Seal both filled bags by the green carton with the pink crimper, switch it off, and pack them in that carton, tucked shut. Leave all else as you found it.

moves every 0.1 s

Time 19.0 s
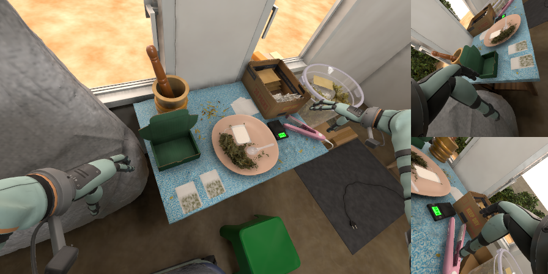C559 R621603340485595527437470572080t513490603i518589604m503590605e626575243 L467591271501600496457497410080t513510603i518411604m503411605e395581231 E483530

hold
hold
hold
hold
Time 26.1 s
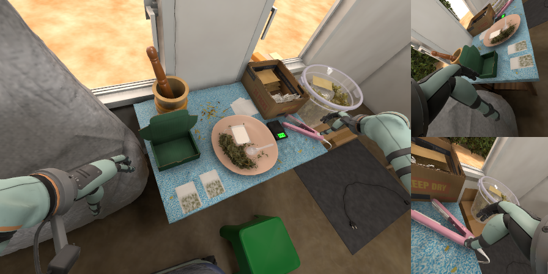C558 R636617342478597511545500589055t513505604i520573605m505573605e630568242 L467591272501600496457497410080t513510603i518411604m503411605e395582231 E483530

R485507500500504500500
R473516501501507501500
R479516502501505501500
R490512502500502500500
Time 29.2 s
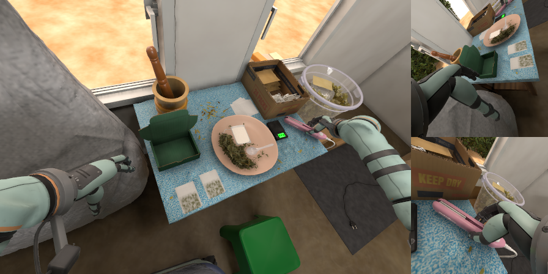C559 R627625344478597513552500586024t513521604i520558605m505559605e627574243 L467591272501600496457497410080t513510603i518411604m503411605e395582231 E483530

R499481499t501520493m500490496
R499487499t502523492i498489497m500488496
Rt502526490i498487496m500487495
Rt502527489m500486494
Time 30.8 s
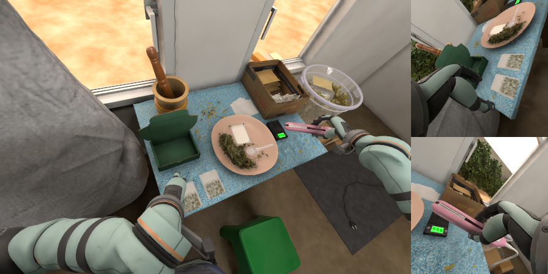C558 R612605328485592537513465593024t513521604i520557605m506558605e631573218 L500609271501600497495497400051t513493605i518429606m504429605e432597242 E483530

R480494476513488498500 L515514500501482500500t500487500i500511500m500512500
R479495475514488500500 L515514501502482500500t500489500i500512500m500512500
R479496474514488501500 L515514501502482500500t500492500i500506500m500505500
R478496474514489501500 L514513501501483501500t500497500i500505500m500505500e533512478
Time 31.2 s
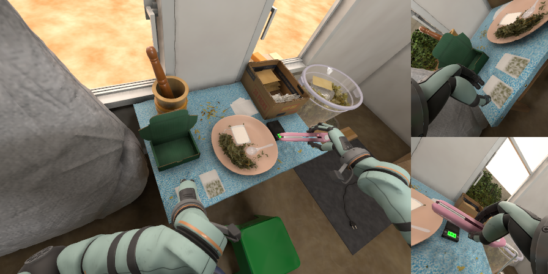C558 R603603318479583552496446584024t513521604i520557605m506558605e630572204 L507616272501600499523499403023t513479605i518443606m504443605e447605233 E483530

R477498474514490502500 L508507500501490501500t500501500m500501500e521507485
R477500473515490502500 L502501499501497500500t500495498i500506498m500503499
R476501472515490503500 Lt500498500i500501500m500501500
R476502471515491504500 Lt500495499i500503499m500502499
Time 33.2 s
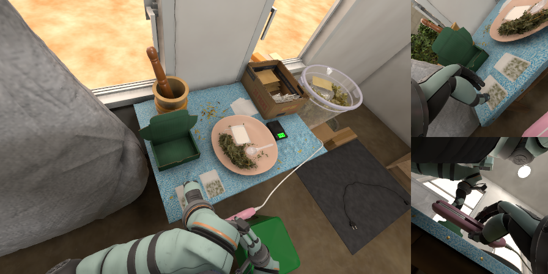C558 R541631259435499576502400500024t513521604i520557605m506558604e597600189 L510619272500600500531500405017t513476604i518446605m504445605e453607229 E483530

hold
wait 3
R500499500
hold
R500499500
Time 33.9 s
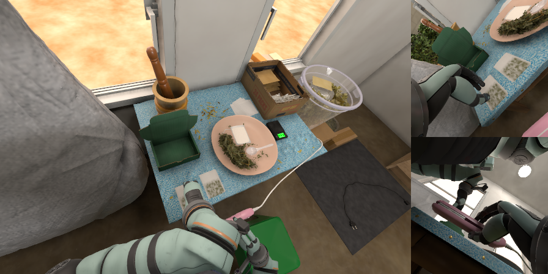C558 R541632258434499575502400500024t513521604i520557605m506558604e597601189 L510619272500600500531500405017t513476604i518446605m504445605e453607229 E483530

hold
hold
L498514499e487497507
L497529500e478495512
Rt504531487m498484494 L498525500e482494512
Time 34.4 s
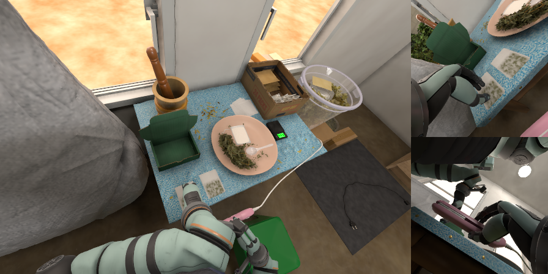C558 R541632259434499575502400500024t513521604i520557605m506558604e597601189 L509626272500600500532500405017t513476604i518446605m504445605e448606231 E483530

L499514499e490495509
L500505499
Ri499485495m500486495 L499502499500501499500
L499502498500507500500t500500501i500499501
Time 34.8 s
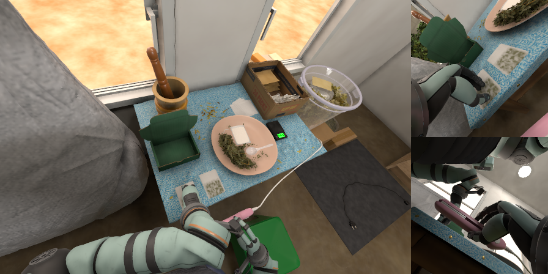C558 R541632259434499575502400500023t514521604i519557605m503557605e597601190 L509629273500600500531500405017t513476604i518446605m504446605e446605234 E483530

L498502497500514500500
L497503497499517500500
L497503498499517500500i500499500m500499500e475480523
Rt501531487 L497503498499517500500t498502500
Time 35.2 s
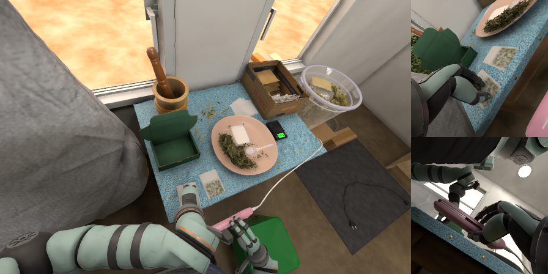C558 R541632259434499575502400500024t514521604i520557605m504557605e597601190 L508629272500600501509501400016t514474604i518445606m504445605e437598242 E483530

L497503497499518500500t497503500
L497503497500518500500
L497503497500518500500t497504501e481480514
L497503498499518501500
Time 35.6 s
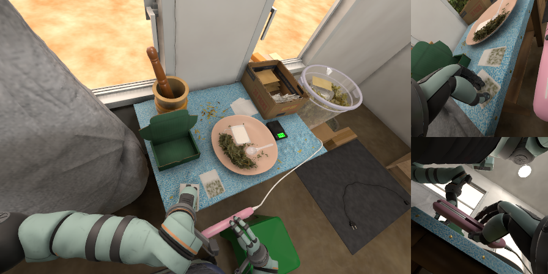C558 R541632259434499575502400500024t513521604i520557605m504558605e597601190 L507629272501600501482501402017t513474604i517445605m504445605e428590249 E483530

L497502498499518501500i501501500
L497503498499518500500t497505501
L497503498499517500500m500501500
L497503499500517500500t497505501e486482507
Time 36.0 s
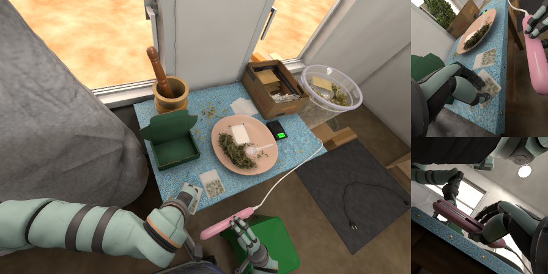C558 R541632259434499575502400500024t513521604i520557605m504558605e597601189 L507629271500600500457500410017t513475604i518445605m504445605e421582253 E483530

L497503500500518500500t497505501
L497503500500518500500t497505501
L497503500500518500500i499500500
L497503500500518500500t496505501
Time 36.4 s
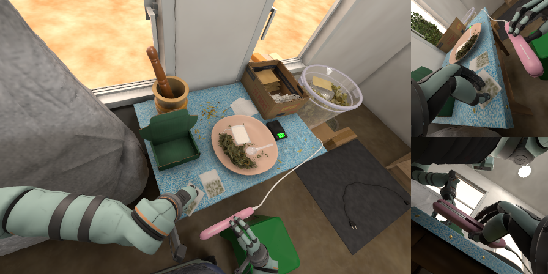C558 R541632259434499575502400500024t513521604i520557605m504558605e597601190 L506629272500600500434500425017t513475604i518446605m504446605e416574256 E483530

L497503501500517500500t496506501
L497503501500517500500
L497503501500518500500
L497503501500518500500
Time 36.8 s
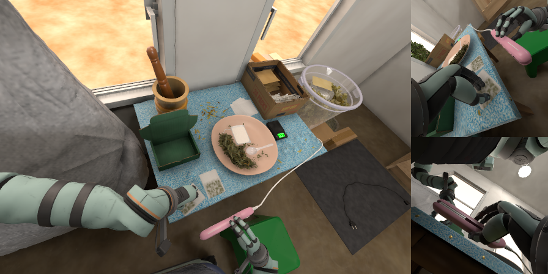C558 R541632259434499575502400500024t513521604i520557605m504558605e597601189 L505629272500600500417500445017t513476605i517446605m504446605e413567258 E483530

L497503502500516500500e500482507
L498503501500510500500i500499500
Lt497505500
hold
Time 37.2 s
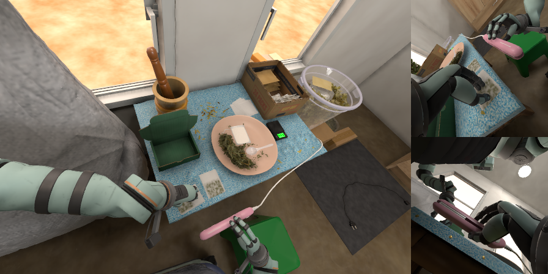C558 R541632259434499575502400500024t513521604i520557605m504558605e597601190 L505629273500600499409500458018t512476605i517446605m504446605e413561261 E483530

hold
Li501499501
L499503499501503500500i501498501
L499503500500509500500t500497500i500501500m500501500
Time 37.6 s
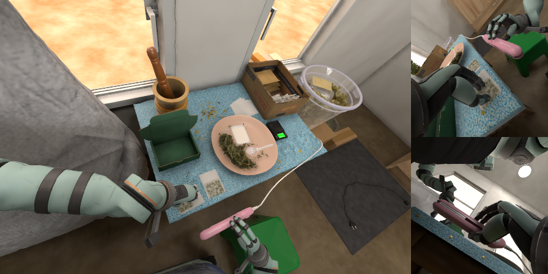C558 R541632259434499575502400500024t513521604i520557605m504558605e597601189 L505629273500600500409500459018t511477604i518446605m504446605e413561261 E483530

Rt502531487m501485494 L499503500500515500500t501496500
L499503501500517500500
L499503501500518500500i500501500
L499503501500518500500
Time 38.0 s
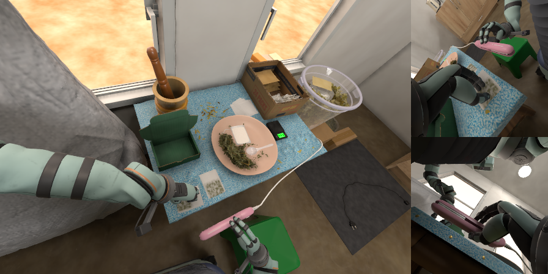C558 R541632259434499575502400500023t512521604i521557605m505558605e597601190 L504629274500600500402500483014t514474604i518447605m504447605e417551265 E483530

L499503501500518500500
L499503502500517501500t499501500e521478510
L499503503501517501500
L500503502500518500500
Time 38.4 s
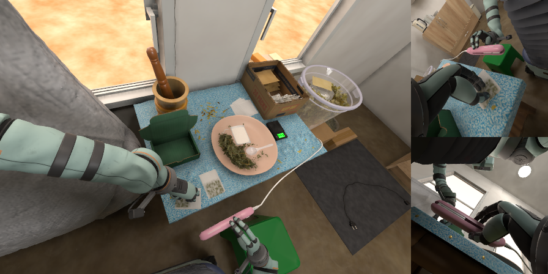C558 R541632259434499575502400500023t512521604i521557605m505558605e597601190 L504629275500600500400500505013t514473604i518448605m504447605e423542269 E483530

L500503500499518500500i500499500
L499503500500518500500
L500503500500518500500t499502501
L500502500500518500500
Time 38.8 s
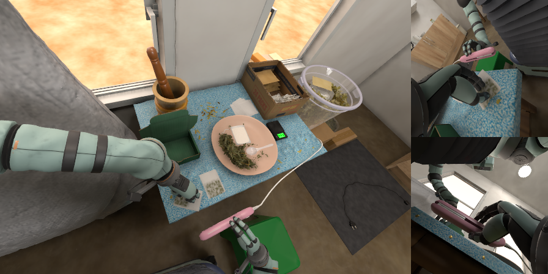C558 R541632259434499575502400500023t512521604i521557605m505558605e597601189 L504629276500600500406500535013t514473604i518447605m504447605e422551267 E483530

L501502499500518500500
L505502498500518500500
L507502497500518500500e518509503
L508503495500518500500e519508504
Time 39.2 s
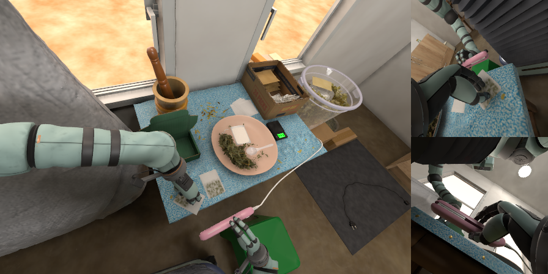C558 R541632259434499575501400500023t512521604i521557605m505558605e597601189 L506629277500600500419500558014t514474604i518447605m504447605e427554268 E483530

L509503495500518500500e520509503
L509503495499518499500e521509502
L509503495499518499500e521509501
L509503494500518500500
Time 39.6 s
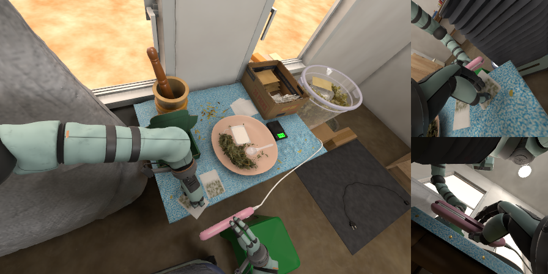C558 R541632259434499575502400500023t512521604i521557605m505558605e597601189 L509629276500600500434500575016t515475605i518447605m504447605e436556269 E483530

L509503494500518500500
Rt504531487m499484493 L509503494499518499500
L510503494499518499500
L510503494499518500500
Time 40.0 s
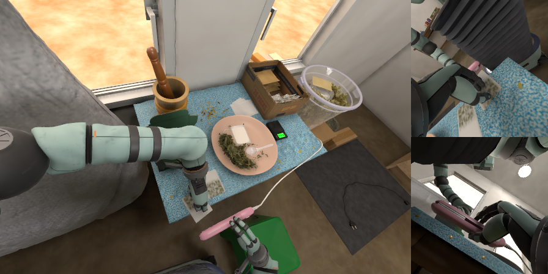C558 R541632259434499575502400500023t512521604i521557605m505558605e597601189 L513629274500600501459499591015t515475605i518447605m504447605e445557270 E483530

L508503494499516500500
L505503496499509499500
hold
hold
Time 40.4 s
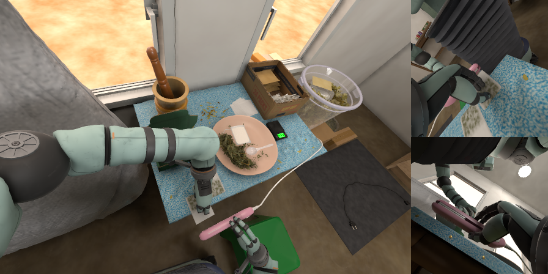C558 R541632259434499575502400500023t513521604i521557605m505558605e597601189 L515629273500600501472499596015t515475604i518447605m504447605e450558270 E483530

hold
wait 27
Rt505531487
hold
hold
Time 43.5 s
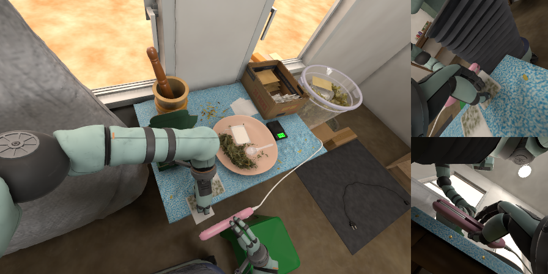C558 R541632259434499575502400500024t514521604i521557605m505557605e597601189 L515629273500600501472499596015t515475604i518447605m504447605e450558270 E483530

hold
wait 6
Rt502532487
hold
hold
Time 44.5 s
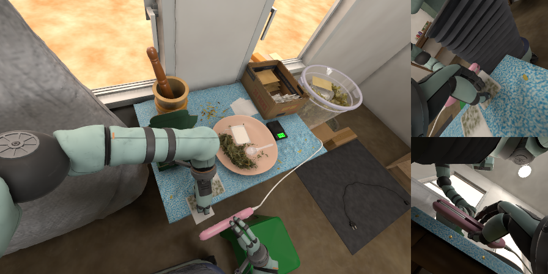C558 R541632259434499575502400500024t514521605i521557605m505557605e597601189 L515629273500600501472499596015t515475604i518447605m504447605e450558270 E483530

hold
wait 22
Rt502531487
hold
hold
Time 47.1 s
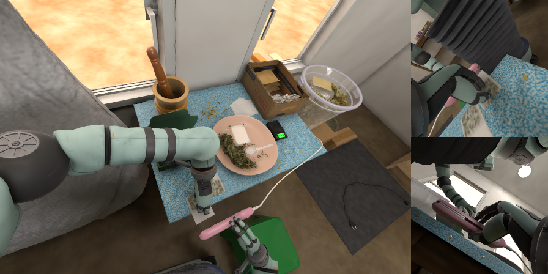C558 R541632259434499575502400500024t513521604i521557605m505558605e597601189 L515629273500600501472499596015t515475604i518447605m504447605e450558270 E483530

hold
hold
hold
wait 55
Rt501528490i497486496m500486495
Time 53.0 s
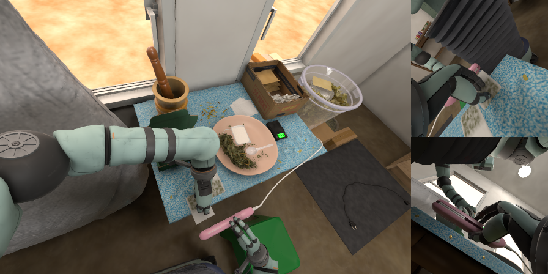C558 R541632259434499575502400500024t513521604i521557605m505558605e597601189 L515629273500600501472499596015t515475604i518447605m504447605e450558270 E483530

Rt500514497i499494499m500494498
Rt501500500i501500500m499500500
Rt501499500i501501500m500501500
Rt501499500i500502500m500502500
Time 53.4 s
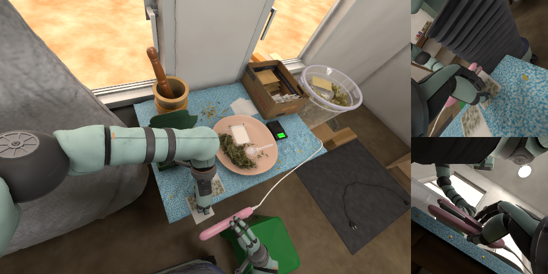C558 R541632259434499575502400500032t513515605i521559605m505560605e597601189 L515629273500600501472499596015t515475604i518447605m504447605e450558270 E483530

Rt500501499i500502499m500502499
Rt501502499i500502499m500503499
Rt501501499i500504500m500504500
Rt501503499i499503500m501504500
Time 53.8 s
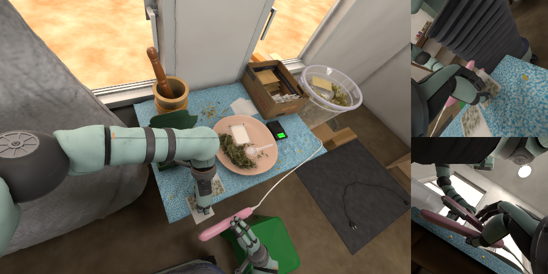C558 R541632259434499575502400500041t512511604i521565605m505565605e597601189 L515629273500600501472499596015t515475604i518447605m504447605e450558270 E483530

Rm501502500
Rt500506500i499497500m501498500
Rt500507500i499495500m500496500
hold
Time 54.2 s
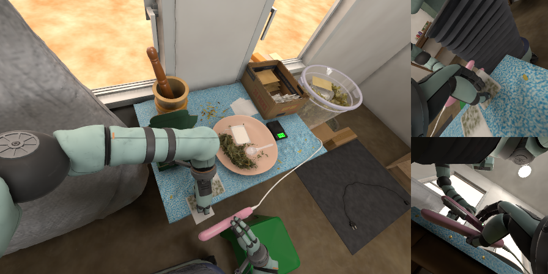C558 R541632259434499575502400500039t512512604i520564605m506564605e597601189 L515629273500600501472499596015t515475604i518447605m504447605e450558270 E483530

hold
hold
R493498508500499500500
R487498516500498500500
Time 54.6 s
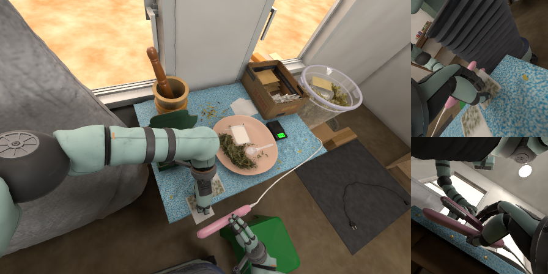C558 R539632260433499575502400500038t512513605i520563605m505564605e596601191 L515629273500600501472499596015t515475604i518447605m504447605e450558270 E483530

R489498516499498500500
R492498513
R494498511
R495498510
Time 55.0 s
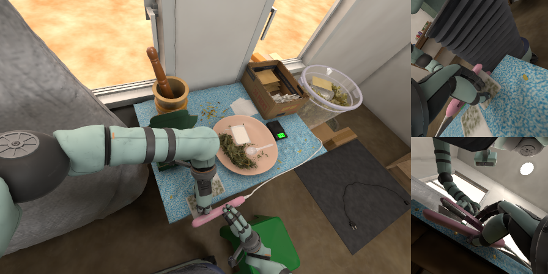C558 R535632267432500573502400501038t512513605i520563605m505564605e595604195 L515629273500600501472499596015t515475604i518447605m504447605e450558270 E483530

R497499505
hold
hold
Rt501509499i500496499m500497499
Rt501519496i500491498m500492497
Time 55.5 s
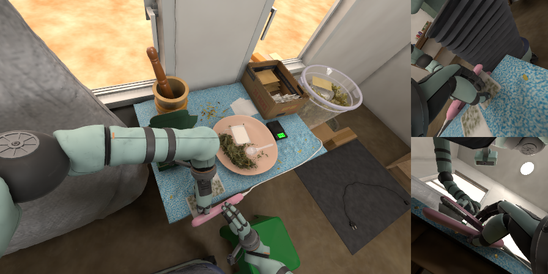C558 R535632268432500573502400501037t512513605i520563605m505563605e595605196 L515629273500600501472499596015t515475604i518447605m504447605e450558270 E483530

Rt503530492i499486497m499487496
Rt503530490i499486496m499487495
Rt503527490i498485496m499485495
Rt501520494i499488498m500488497
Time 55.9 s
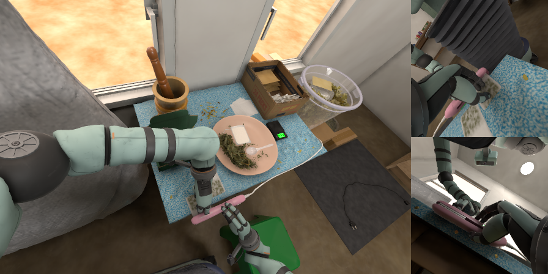C558 R535632268432500573502400501024t512522604i520558604m505559604e595605196 L515629273500600501472499596015t515475604i518447605m504447605e450558270 E483530

Rt501517495i499490498m500489498
Rt501519494m500490497
hold
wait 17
Rt500518495i499492498m500492497
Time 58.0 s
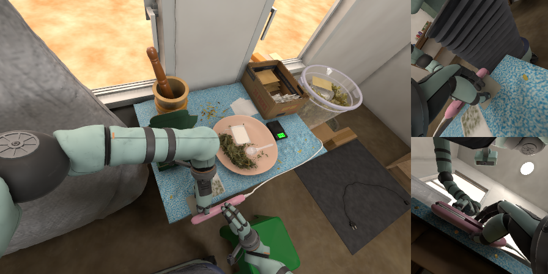C558 R535632268432500573502400501024t512520604i520557605m505558605e595605196 L515629273500600501472499596015t515475604i518447605m504447605e450558270 E483530

Rt500508498i500497499m500496499
Rt500499500i500501500m500501500
hold
Rt501500500i500502500m500502500
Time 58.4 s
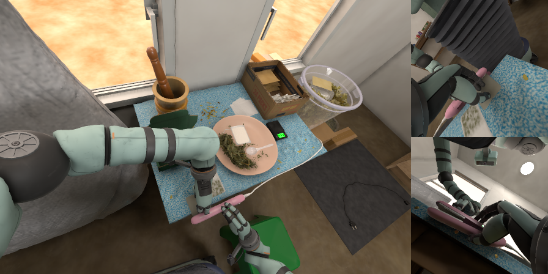C558 R535632268432500573502400501030t511517604i520559605m505560605e595605196 L515629273500600501472499596015t515475604i518447605m504447605e450558270 E483530

Rt501502500i500501500m500501500
Rt501501500i500502500m500502500
Rt501502499m500502500
Rt501504499
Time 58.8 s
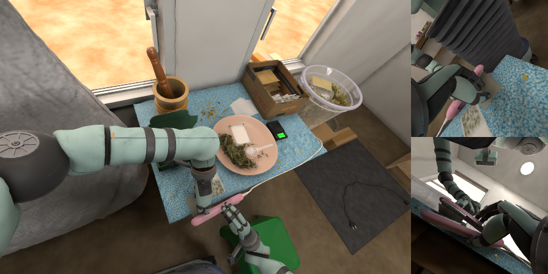C558 R535632268432500573502400501039t511512605i521563605m505563605e595605196 L515629273500600501472499596015t515475604i518447605m504447605e450558270 E483530

Rm499501499
Rt502504500i499499500m500499500
R499498500t502507500i499497500m500497500
hold
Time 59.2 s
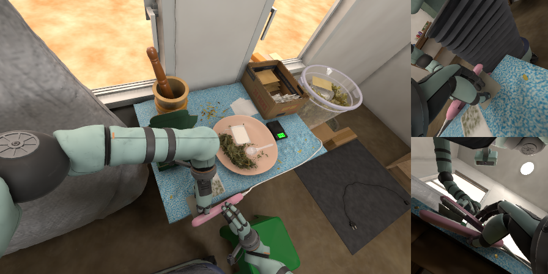C558 R535632268432500573501400501040t512511604i520564605m505564605e595605196 L515629273500600501472499596015t515475604i518447605m504447605e450558270 E483530

hold
Rt500506499i500497499
hold
hold
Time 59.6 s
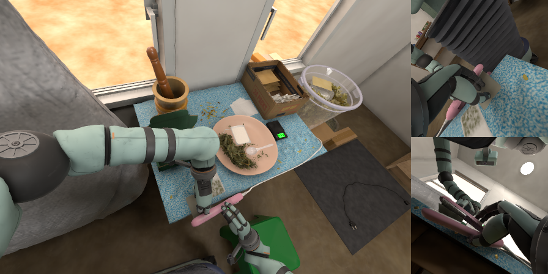C558 R535632268432500573502400501037t512513604i520563605m505563605e595605196 L515629273500600501472499596015t515475604i518447605m504447605e450558270 E483530

hold
hold
hold
R504499491
R509499483 L500502497499500500500
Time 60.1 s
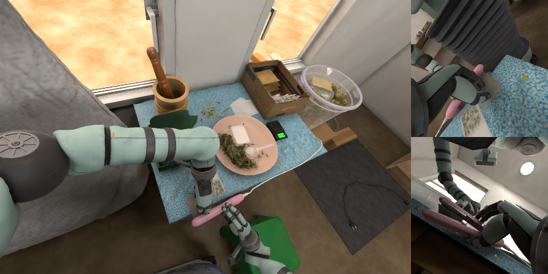C558 R535632267432500573501400501037t511513604i520563605m505563605e595604194 L515629273500600501472500596015t515474604i518447605m504447605e450558270 E483530

R510498480 L497503499499494500500
R510498482 L493503501499487499500e484501500
R514499489 L490502502500484499500
R518499497501501500500 L490502503500483500500
